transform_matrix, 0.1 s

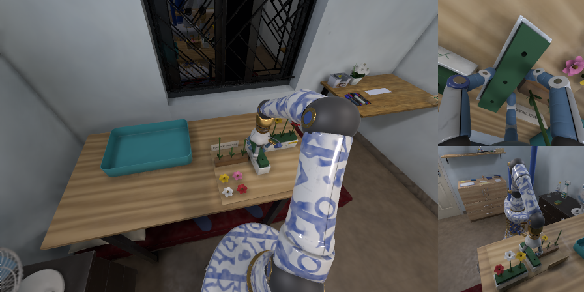R 561 22 76, 0 0 -100, -33 95 0, 53, tips 0 -38 147, 28 17 146, -28 17 146. Base. Camera 18 158 717, 66 6 -75, 9 -100 0
matrix: -0.946 -0.326 0.002 0.561 -0.326 0.945 0.004 0.022 -0.003 0.003 -1.000 0.076; gripper: 0.053; thumb: 0.000 -0.038 0.147; index: 0.028 0.017 0.146; middle: -0.028 0.017 0.146
base: 0.000 0.000 0.000

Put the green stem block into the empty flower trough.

matrix: -0.945 -0.326 0.002 0.562 -0.326 0.945 0.005 0.022 -0.004 0.004 -1.000 0.075; gripper: 0.052; thumb: 0.000 -0.039 0.147; index: 0.029 0.017 0.146; middle: -0.029 0.017 0.146
